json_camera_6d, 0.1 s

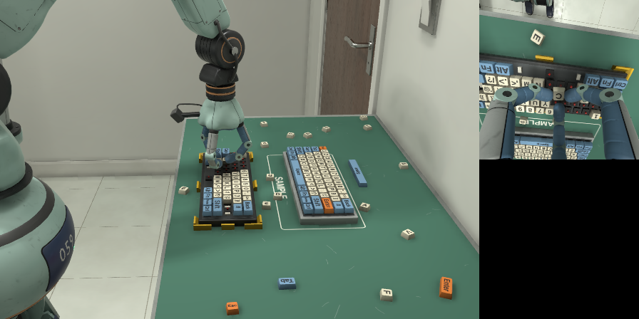R -38 8 1105, 0 90 43, 35 -40 85, 18, tips 0 -19 132, 14 9 133, -13 7 132. Base. Camera 540, 0 -90 -43
{"arm": {"position": [-0.038, 0.008, 1.105], "rotation": [-0.937, -0.151, 0.314, 0.349, -0.404, 0.846], "gripper": 0.018, "thumb": [0.000, -0.019, 0.132], "index": [0.014, 0.009, 0.133], "middle": [-0.013, 0.007, 0.132]}, "base": [0.000, 0.000, 0.000]}

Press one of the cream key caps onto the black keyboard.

{"arm": {"position": [-0.040, 0.005, 1.126], "rotation": [-0.917, -0.178, 0.357, 0.399, -0.402, 0.824], "gripper": 0.015, "thumb": [0.000, -0.018, 0.132], "index": [0.013, 0.007, 0.132], "middle": [-0.013, 0.007, 0.132]}, "base": [0.000, 0.000, 0.000]}
